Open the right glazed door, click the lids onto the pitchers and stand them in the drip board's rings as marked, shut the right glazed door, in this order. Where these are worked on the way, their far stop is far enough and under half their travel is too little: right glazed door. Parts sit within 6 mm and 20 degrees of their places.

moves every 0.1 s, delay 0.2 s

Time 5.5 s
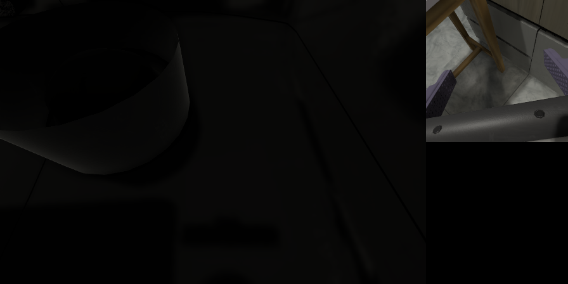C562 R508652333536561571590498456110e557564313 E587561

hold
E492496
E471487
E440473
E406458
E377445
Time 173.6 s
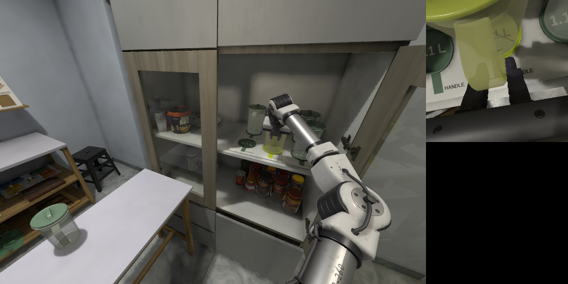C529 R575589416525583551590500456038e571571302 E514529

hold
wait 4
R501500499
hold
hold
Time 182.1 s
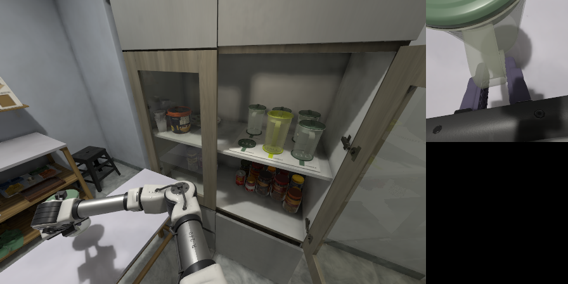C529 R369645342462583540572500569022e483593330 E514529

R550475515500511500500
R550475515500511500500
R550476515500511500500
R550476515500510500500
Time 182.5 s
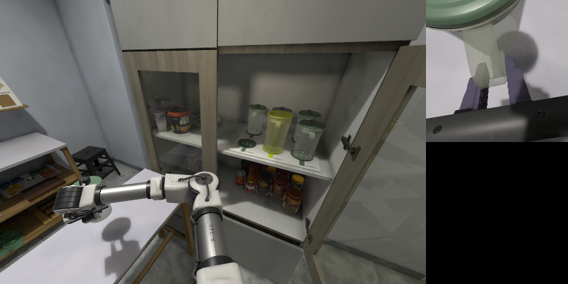C529 R392633350469583546583500555022e500587333 E514529

R551477515500510500500
R551476515500510500500
R551477514500510500500
R551477514500510500500
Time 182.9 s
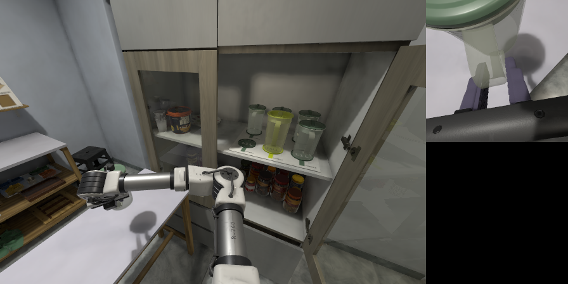C529 R411625355475583550590500544022e517583332 E514529

R551477514500510500500
R551477514501510500500
R551478514501510499500
R551478514500510499500
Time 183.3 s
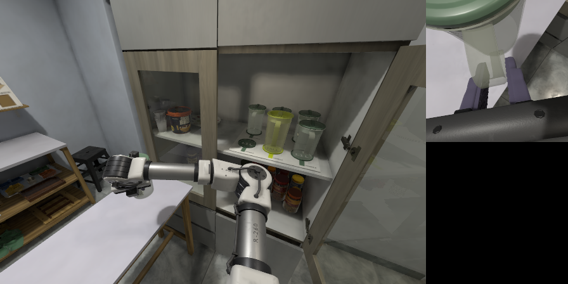C529 R435614362483583553596501529022e534578328 E514529

R551479514500509500500
R551479515500509500500
R552479516500509500500
R551480516500510500500e528497482
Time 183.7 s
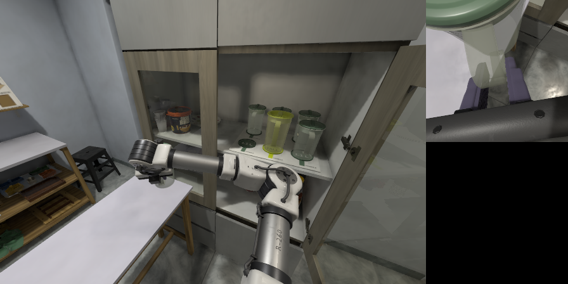C529 R453606367490583555598500518022e549575321 E514529

R551480517501509500500
R551481518501509500500
R551481519501509500500
R550482520500509500500
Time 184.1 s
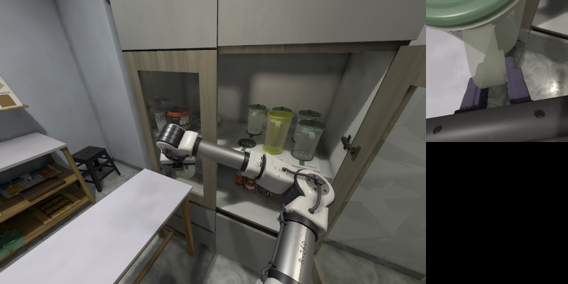C529 R475598374497583555600500504021e560573313 E514529

R549484522500510499500
R549485524501510499500
R548486526501509500500
R547487528501509500500
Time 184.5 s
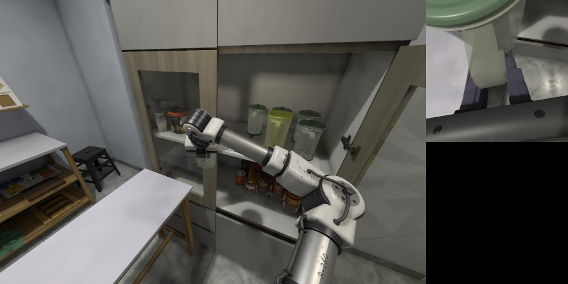C529 R496591383505583555600500490021e567571306 E514529

R546489531501509500500
R544491534500510500500
R541493537500510500500e492498507
R538495540501509499500
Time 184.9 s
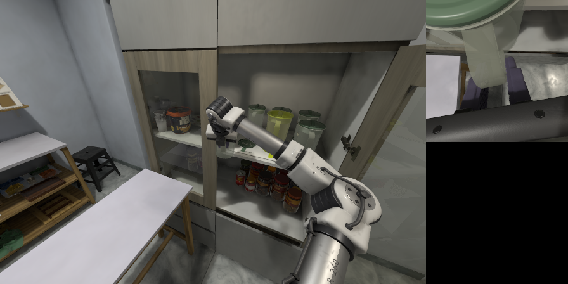C529 R516586396512583554597501477021e568569305 E514529

R536499542501508499500
R533500544501508499500
R529503546501508500500
R525506545501507500500
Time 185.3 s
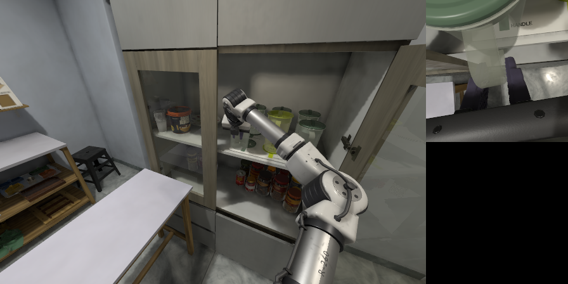C529 R532584413519584551594500465021e561567311 E514529

R519506538502504499500
R513505529502502499500
R506502516501501499500
hold
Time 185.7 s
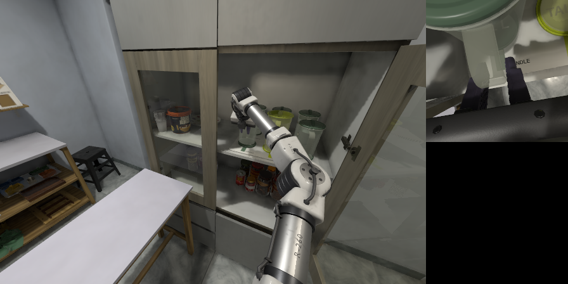C529 R543587431523583550590501457021e549567319 E514529

hold
hold
hold
R499500501
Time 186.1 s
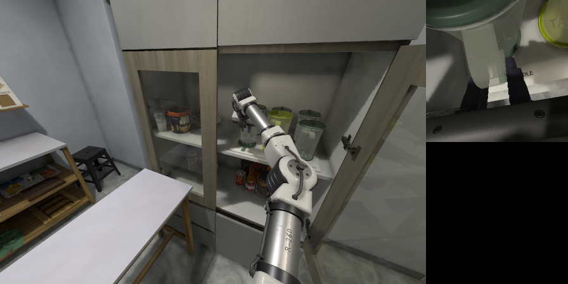C529 R543587433524583550590500456021e547567320 E514529

R499504501501500500500
R499511500
R500514500
R500512500
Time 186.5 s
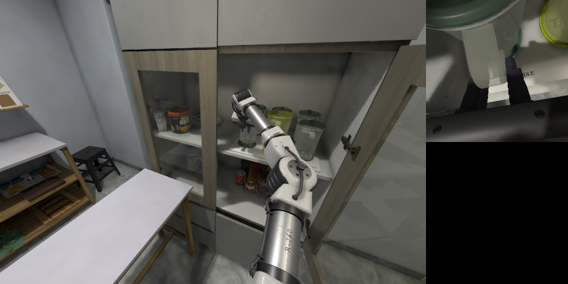C529 R543590433524583550590500456021e548568320 E514529

R500508500
R500506500
R500505500
hold
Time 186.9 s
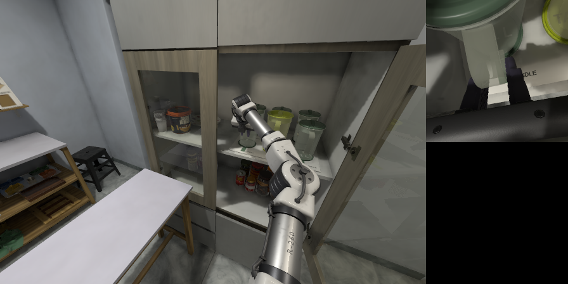C529 R542593433524583551590500456021e549570320 E514529

hold
hold
R500500500500500500500
hold
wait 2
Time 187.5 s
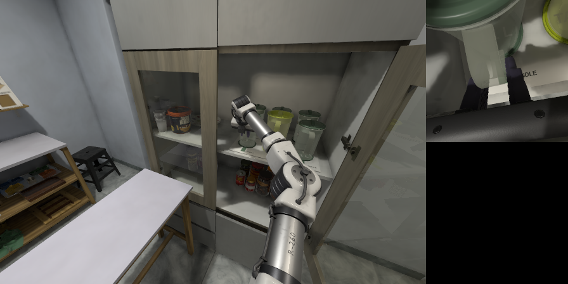C529 R542593433524582551590500457021e550570319 E514529

R500501500500500500530
hold
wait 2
R500500501
hold
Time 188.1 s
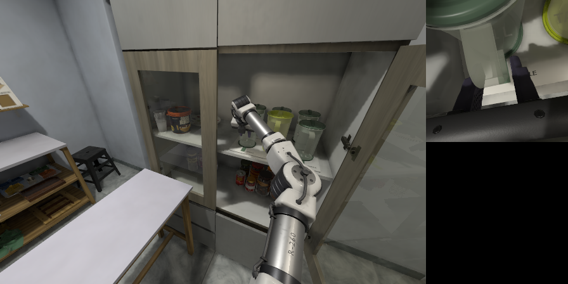C529 R542593433524582551590500457047e550571319 E514529

hold
hold
R494495487499500500500
R488491474499500500477
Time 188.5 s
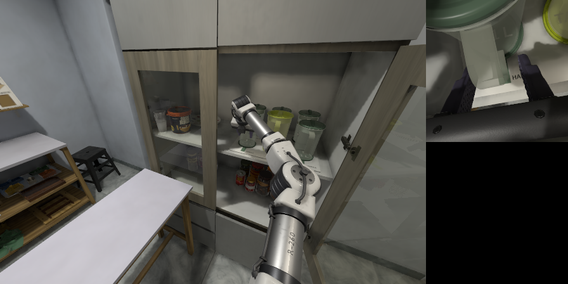C529 R542593433524583551590500457051e550571319 E514529

R488491461500499500500
R489495453500498500460
R492502449500498501460
R493506448499499501460
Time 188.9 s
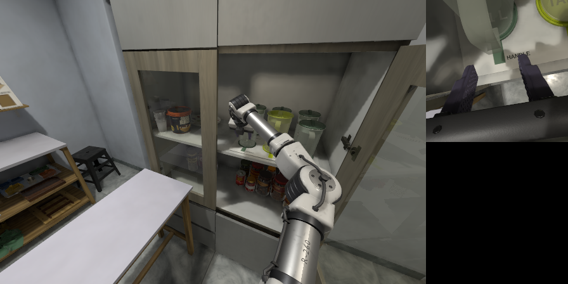C529 R537591416524582552591500458033e561570311 E514529

R494506448499501500500
R494504450499502500500
R495504458499502500500
R497504469
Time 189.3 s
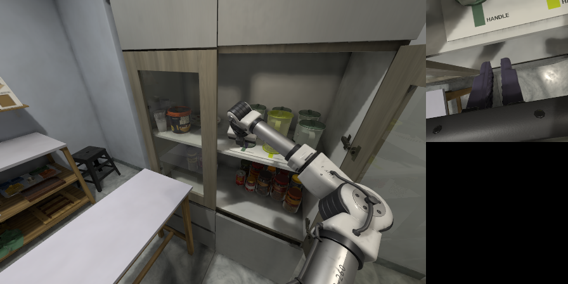C529 R535593397524582551591500458011e574571299 E514529

R498503483e506504493
Re502503498
hold
hold
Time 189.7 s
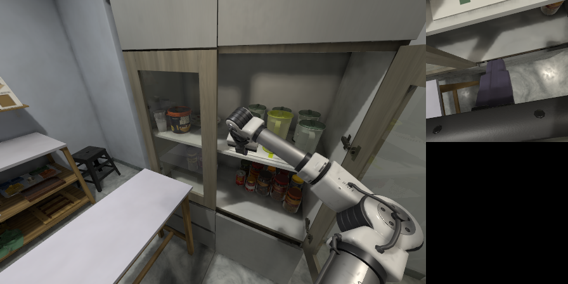C529 R534594389524583551590500457000e577572295 E514529

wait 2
B498502498
B491507493
B481514484
R499498498 B470521476
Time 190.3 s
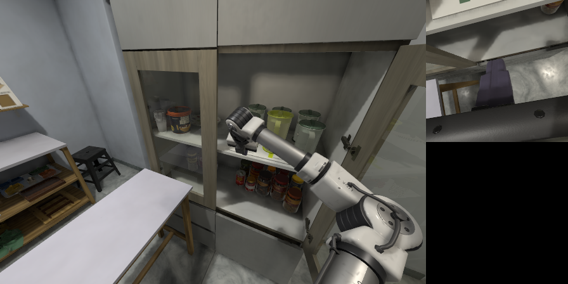C529 R534594389524583550590500457000e577572294 E514529

B461528469
B455534463
B451538459
B448540457
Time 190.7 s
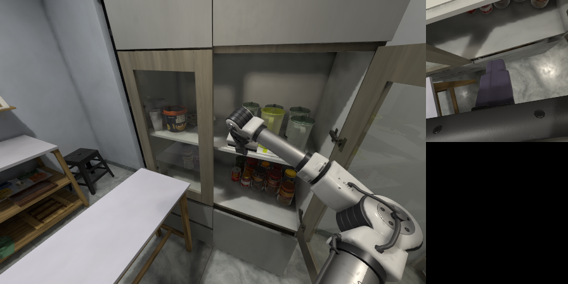C529 R534594389524583550590500457000e576572291 E514529

B448540456
B449539457
B453536460
B458532465
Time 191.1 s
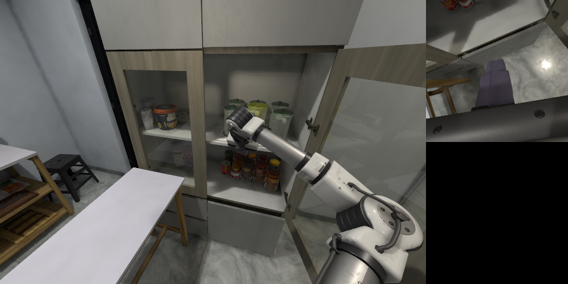C529 R534593389524583550590500457000e577572295 E514529

B465526471
B474519479
B484512487
hold
